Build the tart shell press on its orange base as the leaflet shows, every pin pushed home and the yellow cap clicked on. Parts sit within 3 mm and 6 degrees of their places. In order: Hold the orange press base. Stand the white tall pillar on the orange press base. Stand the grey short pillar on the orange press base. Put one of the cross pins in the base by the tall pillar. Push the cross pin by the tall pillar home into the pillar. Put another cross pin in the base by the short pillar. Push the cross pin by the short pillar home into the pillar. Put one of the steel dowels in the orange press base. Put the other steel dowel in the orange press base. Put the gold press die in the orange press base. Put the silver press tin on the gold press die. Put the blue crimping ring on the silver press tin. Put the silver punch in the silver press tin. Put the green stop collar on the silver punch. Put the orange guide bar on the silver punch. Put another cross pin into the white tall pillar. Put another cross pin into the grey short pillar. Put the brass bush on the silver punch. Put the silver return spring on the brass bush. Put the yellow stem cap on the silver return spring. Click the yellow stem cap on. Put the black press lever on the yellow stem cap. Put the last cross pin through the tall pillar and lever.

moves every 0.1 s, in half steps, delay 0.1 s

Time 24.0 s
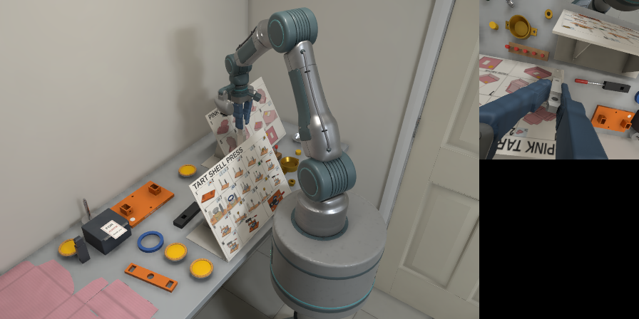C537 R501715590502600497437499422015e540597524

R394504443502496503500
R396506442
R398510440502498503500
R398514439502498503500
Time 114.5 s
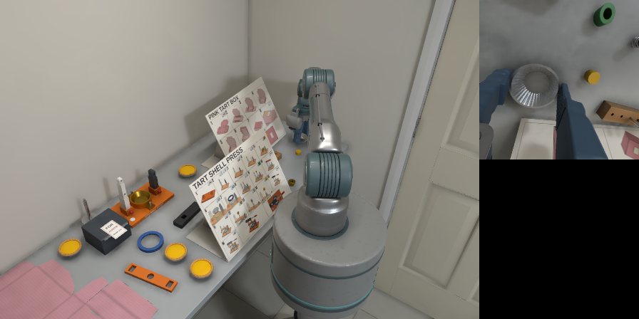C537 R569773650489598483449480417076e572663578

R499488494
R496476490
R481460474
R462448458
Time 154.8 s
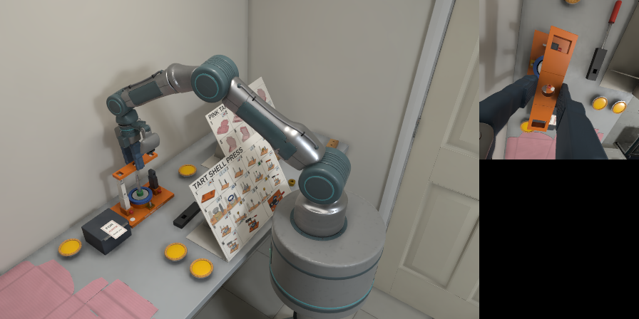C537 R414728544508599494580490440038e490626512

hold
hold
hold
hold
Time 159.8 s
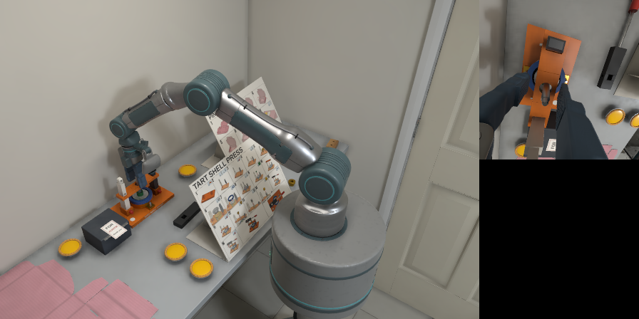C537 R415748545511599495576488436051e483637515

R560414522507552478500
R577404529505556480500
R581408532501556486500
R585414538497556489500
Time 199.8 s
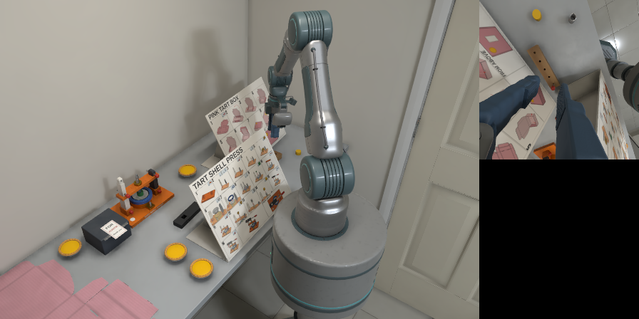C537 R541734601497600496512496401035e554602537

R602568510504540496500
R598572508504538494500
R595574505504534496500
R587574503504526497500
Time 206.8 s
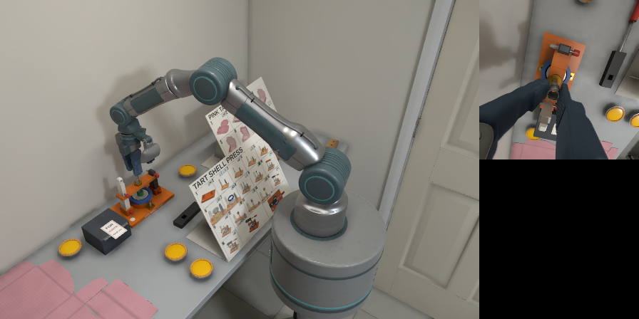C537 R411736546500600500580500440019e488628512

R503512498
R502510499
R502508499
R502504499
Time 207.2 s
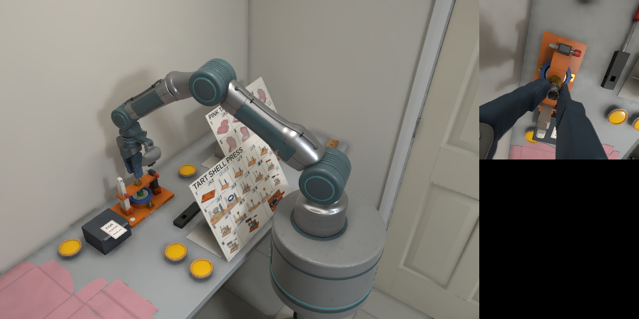C537 R411740546499600501580501440019e488629513

hold
hold
R503510498
R503524498
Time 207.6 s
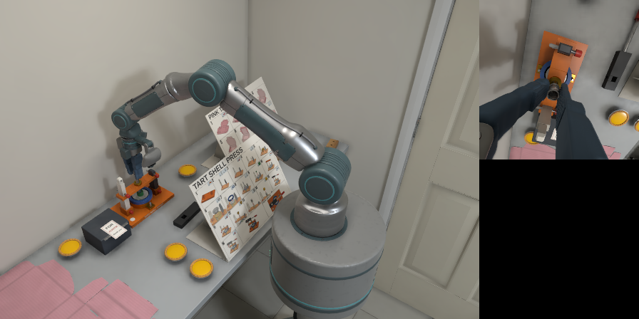C537 R411740547499600501580501440019e488629513

R502528499
R500520497500500500510
R502508499
R503500498
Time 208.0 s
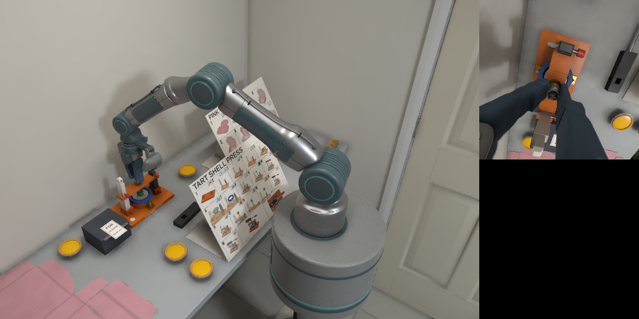C537 R411746546500600500580501440019e486632514

hold
R503496498
R503488498
R506476498500500500513
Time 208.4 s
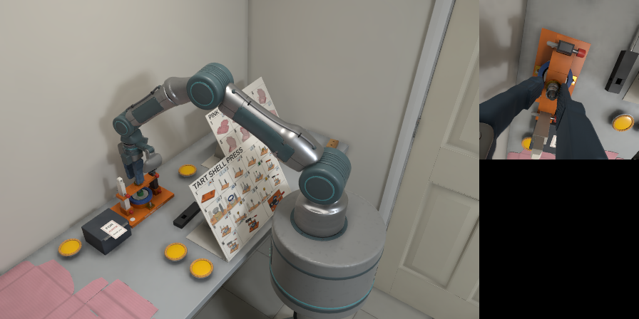C537 R411746546499600500580501440029e486632513

R517454502
R532436513
R563436531
R592448544
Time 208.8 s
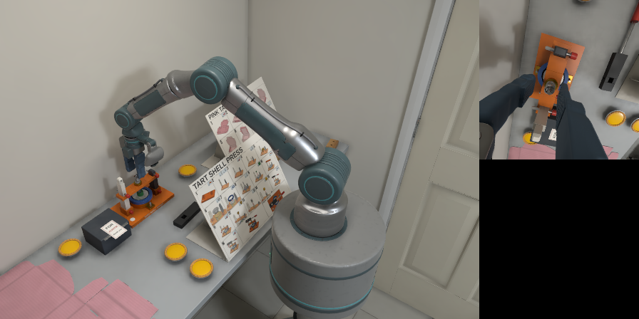C537 R415738548499600501580501441042e490625513

R605464551
R608474551
R610480550
R613480551
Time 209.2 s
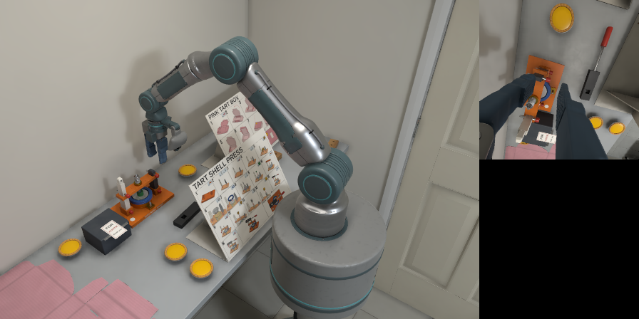C537 R436730558499600500580501440042e504613516

R613482551
R611484549
R611484549
R613482548
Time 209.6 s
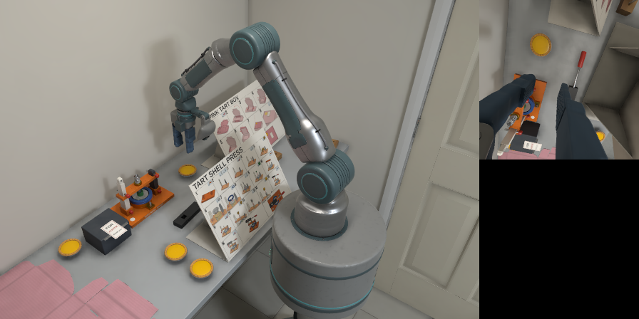C537 R460726569499600500580501441042e518604520

R613484548
R613488548
R613494548500502497500
R611498549500506497500
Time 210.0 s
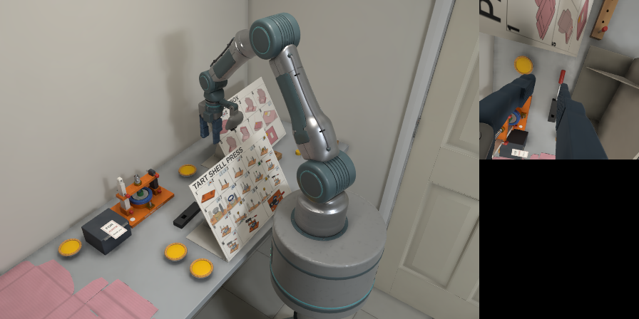C537 R484724580499600500580501441042e531599523

R611504551500514500500
R610510551497524500500
R609520553497532500500
R605528552497538500500
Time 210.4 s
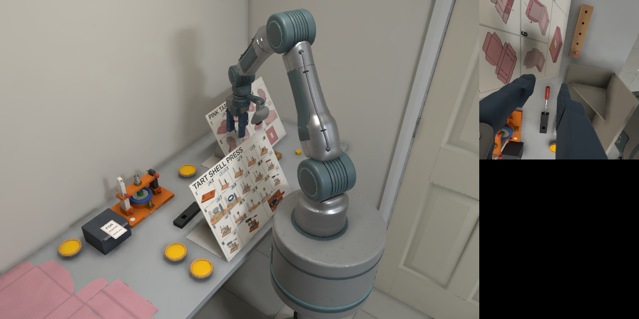C537 R511725593498600499572500430042e543599530

R602538553496544499500
R599546553494546498500
R594554554495550497500
R591558554497552496500
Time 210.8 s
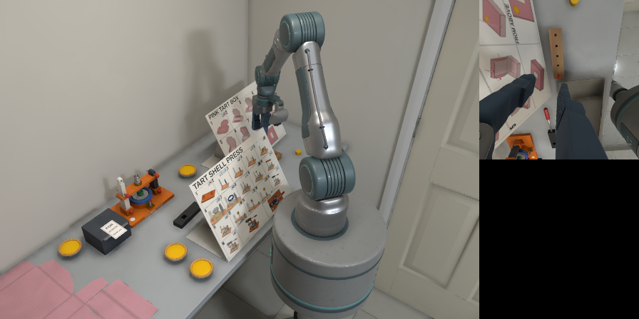C537 R530733603497600495550497413042e550604540

R588564554497554497500
R586566553497556495500
R583570553497558495500
R581572553497556494500
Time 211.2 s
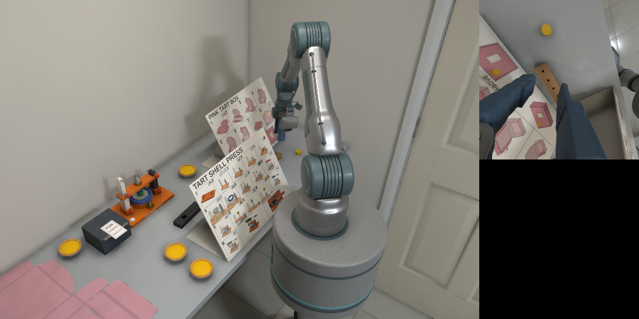C537 R549747616497600493511493401042e558616553

R574572550498550494500
R565566543500540496500
R547548532502522498500
R528528519
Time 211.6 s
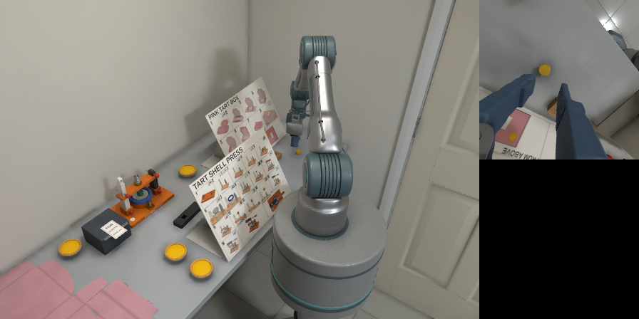C537 R565762627497600491475490404042e567631565

R511512509
hold
hold
hold
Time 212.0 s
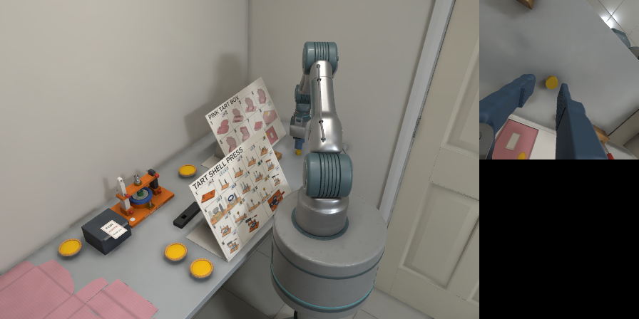C537 R568767630497600492472491404042e569635568

hold
hold
R499496496
hold
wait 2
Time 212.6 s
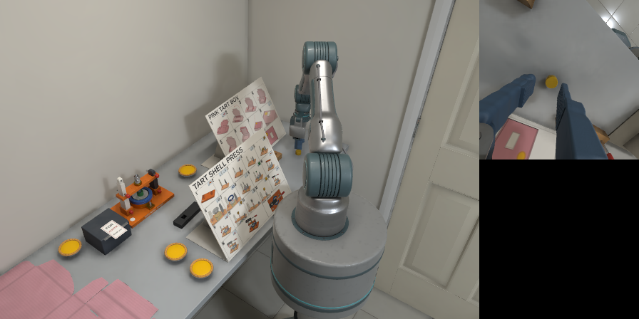C537 R568766629497600492472491404042e569635568

R501512498
R501526496
R501536496
R501536496
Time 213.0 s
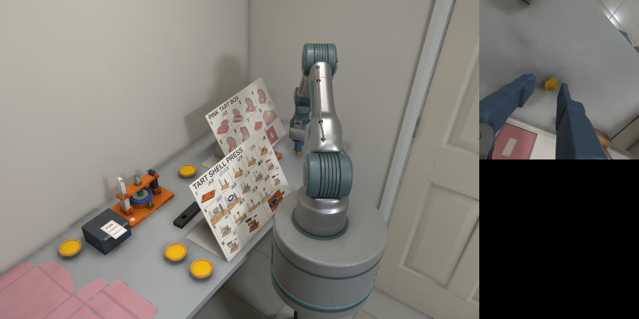C537 R568770629497600492472491404042e569637569

R501528498
R501518498502502499460
R502506499502502499460
R501500498500500500460
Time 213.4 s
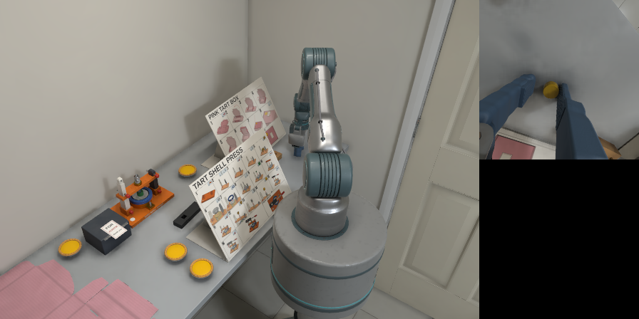C537 R568776629498600492471492405032e569642571

R501496498500500500468
hold
hold
hold
R499488498
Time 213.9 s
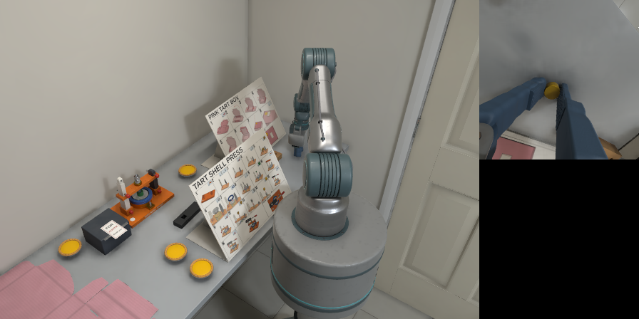C537 R568776629498600492471492405024e568642571

R491476499
R470462497
R444450496
R422438491
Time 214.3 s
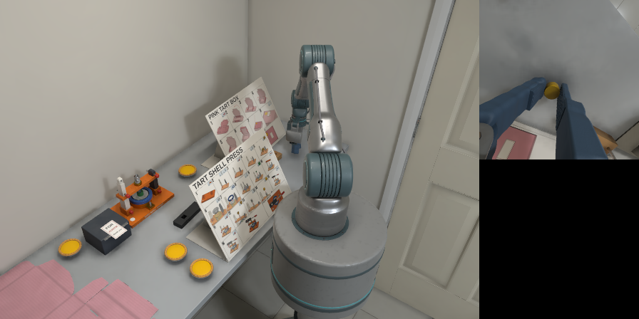C537 R564771629498600492471492405024e567638569

R408428487
R404426481498496501500
R404428475498494501500
R405428468498490501500
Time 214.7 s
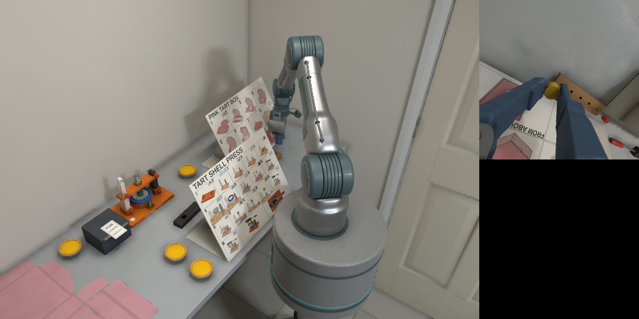C537 R544756626499600492473492404024e556629563

R406430460500486500500
R409434451500482500500
R410436447498480500500
R413440437498478500500
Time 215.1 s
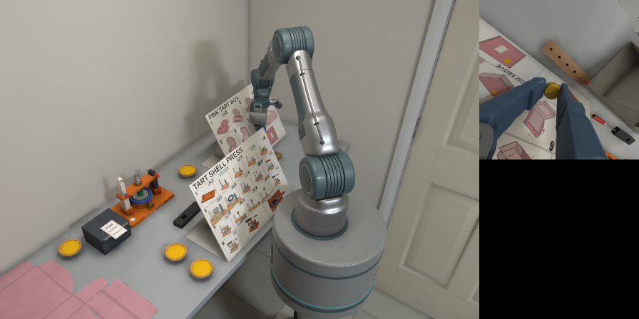C537 R521740616500600492485492401024e543616551

R415444430498478500500
R418448424498476500500
R419454421498476498500
R421458417498476498500
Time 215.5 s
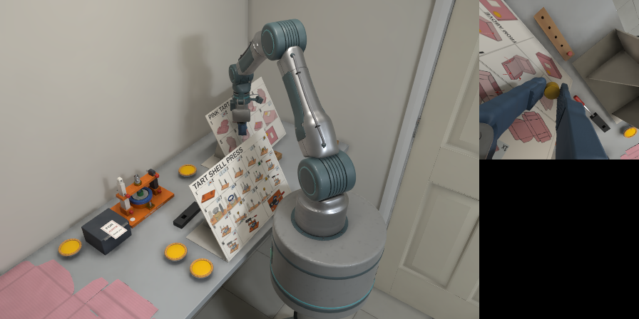C537 R504731603502600492501492400024e537610542

R418462414496476500500
R418468412496478502500
R418472414498478502500
R416478416498476500500
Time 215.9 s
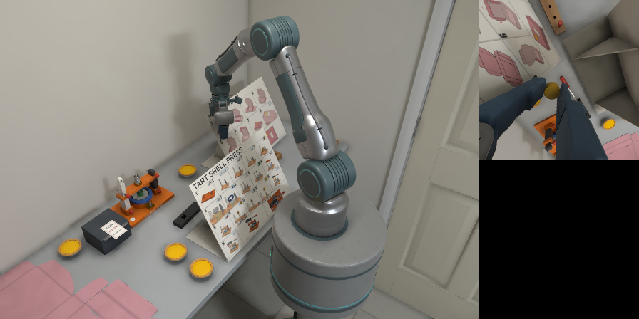C537 R486724584505599491518490402024e530604530

R411482417498476502500
R407488421500478502500
R404492425499480502500
R399500431499482502500
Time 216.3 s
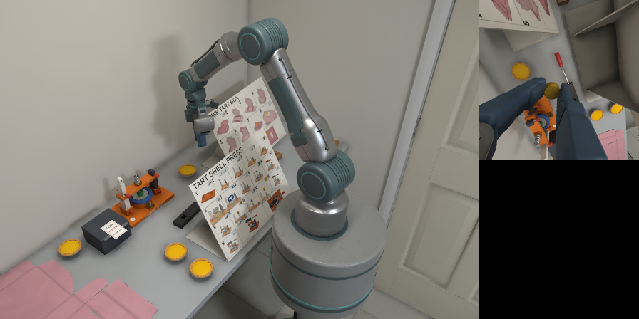C537 R467721567507599492534490407024e522603521

R395506438499482504500
R393512445498482504500
R391516451498482504500
R388520456500482504500
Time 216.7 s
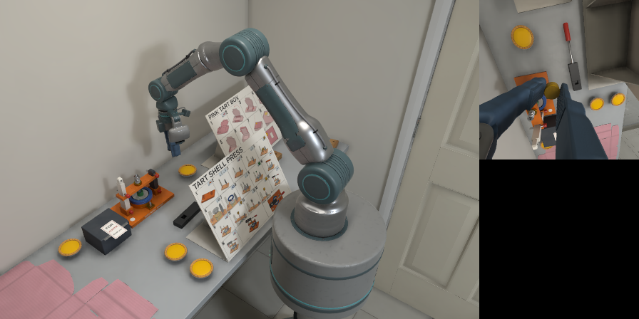C537 R443723554507599492547490412024e509608516

R390522459501484503500
R394524466501486503500
R405526474500486504500
R431520484501488506500
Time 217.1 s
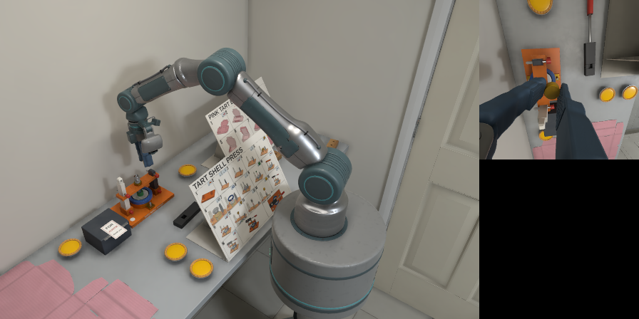C537 R420728546507599493557490419024e494621514

R459510492501492506500
R482502497
hold
hold
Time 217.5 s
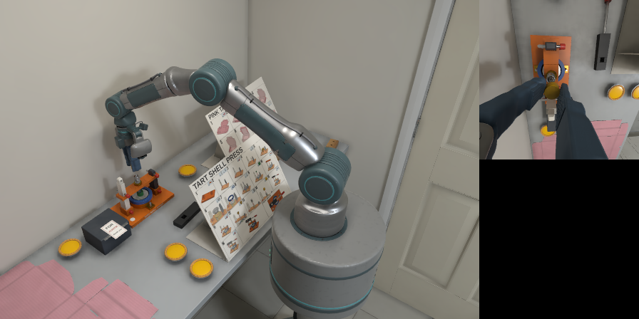C537 R411730545505600493562492422024e488629513

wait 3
R504498501
hold
R503496500
hold
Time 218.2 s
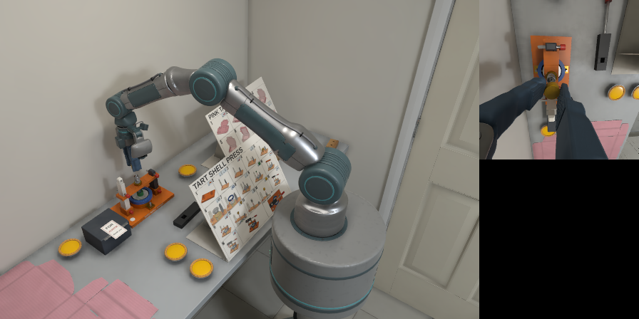C537 R411731545505600493562492422024e488629513

hold
R501510498
R501522498
R503526500
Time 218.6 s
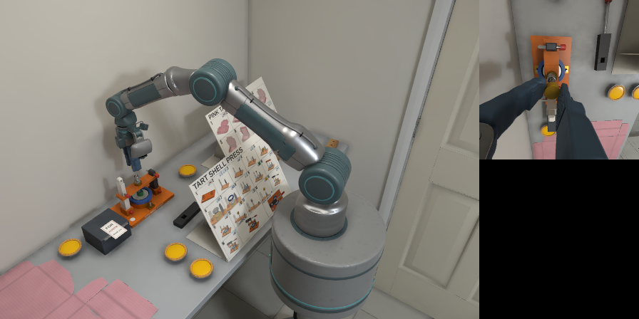C537 R411732545505600493562492422024e487630514

R503522500
R503518500
R502516497
R502512497
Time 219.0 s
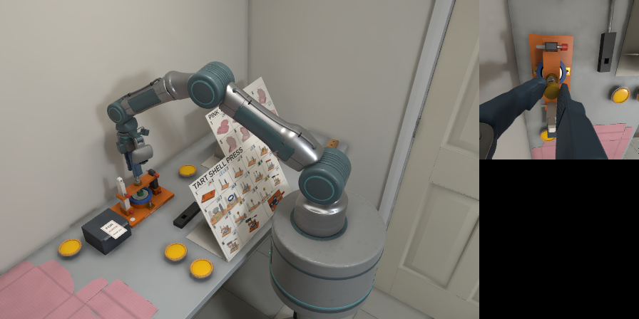C537 R411737545505600493562492422024e487632514

R501510498
hold
R501500498
hold
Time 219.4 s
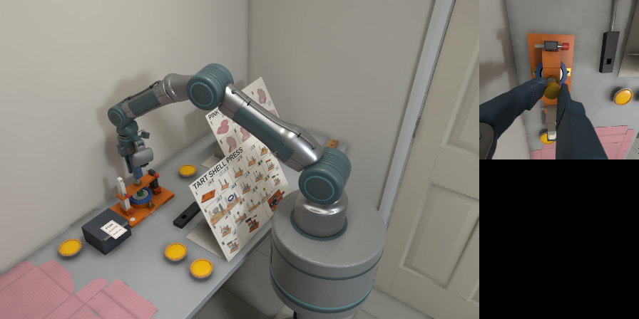C537 R411740545505600493562492422024e486633515

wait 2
R503500500
R503500500500498500510
R502500497500498500509
R502498497
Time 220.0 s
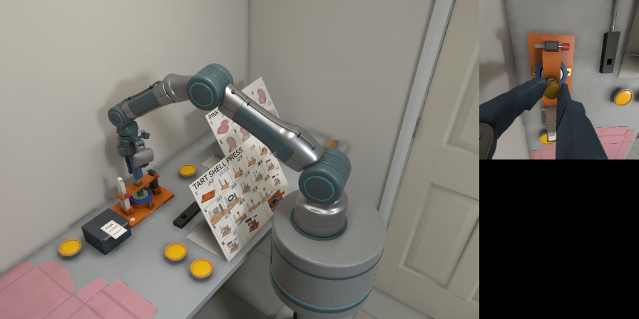C537 R411740545505600493562492422025e486633515

hold
hold
R502492497
R505486494
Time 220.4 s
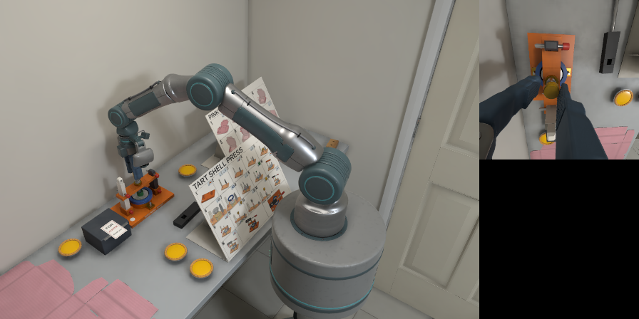C537 R411740545505600493562492422033e486633515

R505476494
R503470500502500501500
R497478508505500504500
R492492514508500506500
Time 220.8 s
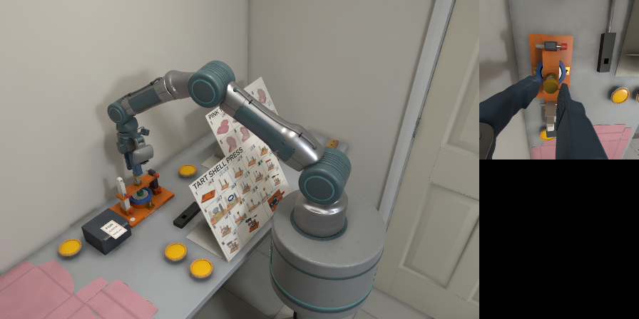C537 R412735545504600494562493422033e487630514

R486498517508500506500
R488498516508500506500
R494506511506500505500
R502516501
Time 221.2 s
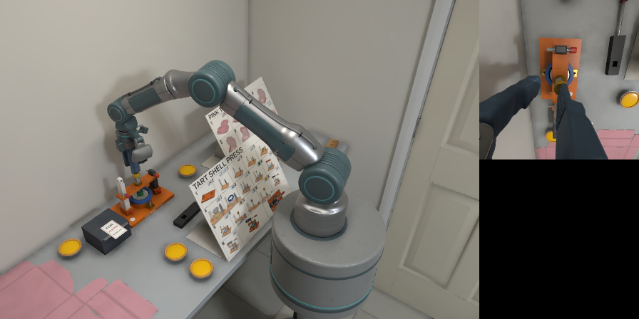C537 R409735549500600500563500422033e487630514

R502524497
R505534497
R505544497
R507550495
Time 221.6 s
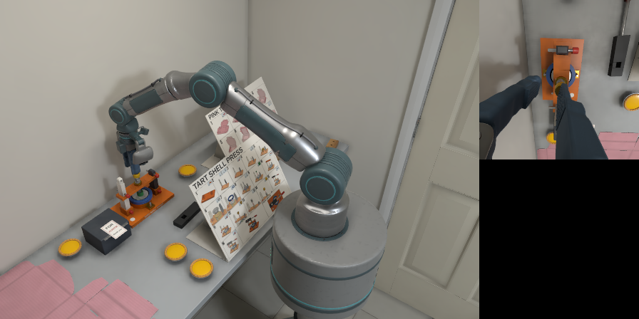C537 R409737549498600501563502422033e487631514

R507552495
hold
hold
R505544497
R505534497
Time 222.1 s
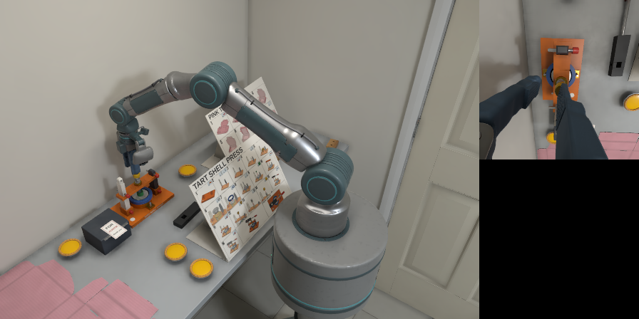C537 R409737549498600501563502422033e486631514

R504520498
R504504498
R502494497
R504488495
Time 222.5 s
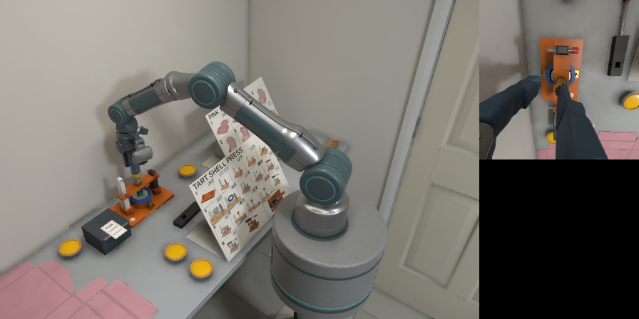C537 R408737549500600500563500422033e487631514

R510486490
R517490482
R519494479
R516498480
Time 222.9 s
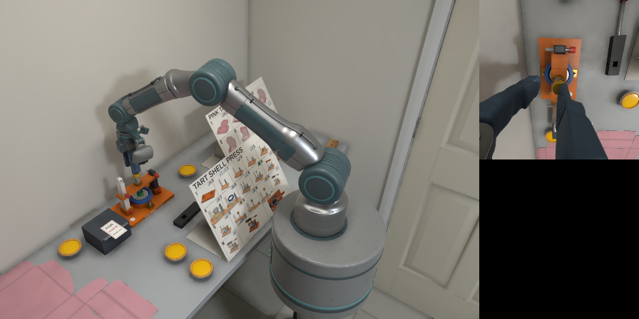C537 R410735547499600500563501422033e488628513

R510506487
R504514495
R503522500
R502522501
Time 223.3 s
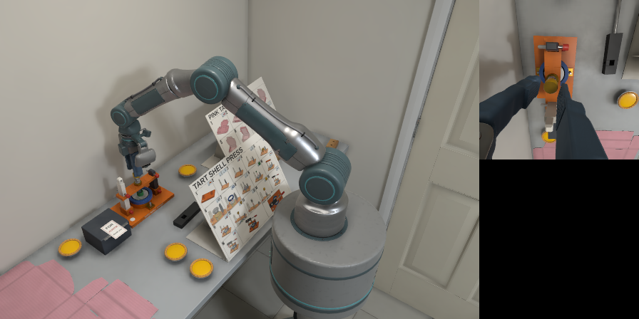C537 R412738545499600500563501422033e488627512

R502516501
R499510502
R500504500
hold
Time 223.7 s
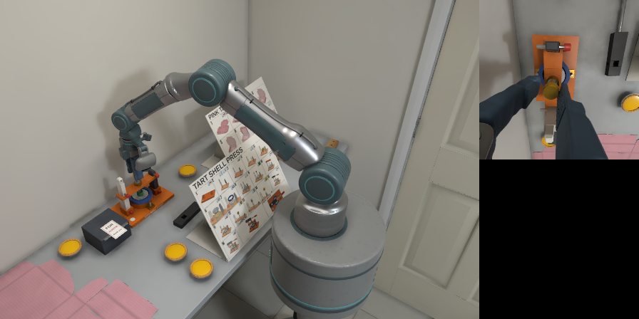C537 R411741545499600500563501422033e487629512

R503498500500502500467
hold
R501498498500500500500
hold
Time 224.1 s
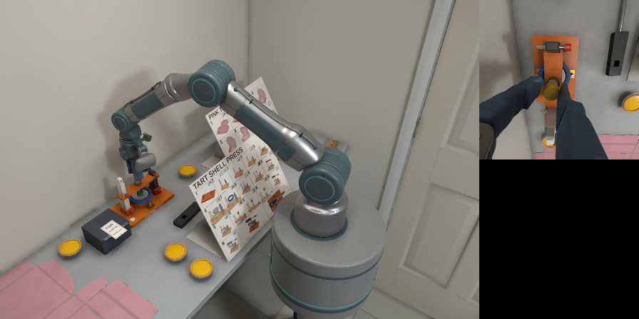C537 R411741545499600500562501421025e487629513

hold
R501494498
R501490498
R501486498
